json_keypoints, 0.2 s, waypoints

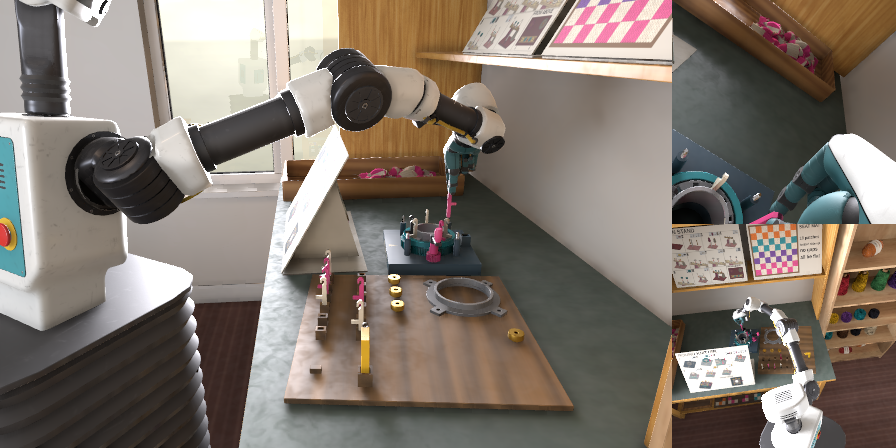R 649 -459 173, 4 2 -100, 91 41 4, 0, tips 15 39 124, 16 53 126, 6 45 63, -10 42 56, -22 42 51. Base. Camera -401 -764 477, 81 47 -34, 50 -87 -2
{"arm": {"points": [644.2, -461.2, 293.0, 639.8, -462.8, 172.7, 658.1, -454.5, 173.6], "thumb": [14.8, 38.5, 124.1], "index": [16.4, 53.3, 125.6], "middle": [6.3, 45.4, 62.6], "ring": [-9.7, 42.0, 56.0], "little": [-22.0, 41.8, 50.8]}, "base": [0.0, 0.0, 0.000]}

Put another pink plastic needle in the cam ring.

{"arm": {"points": [646.8, -463.3, 261.7, 642.1, -464.8, 141.4, 660.6, -457.2, 142.3], "thumb": [15.9, 49.6, 120.0], "index": [18.3, 42.3, 121.4], "middle": [6.3, 44.5, 63.0], "ring": [-9.7, 42.2, 55.9], "little": [-21.7, 41.8, 50.7]}, "base": [0.0, -0.1, 0.000]}
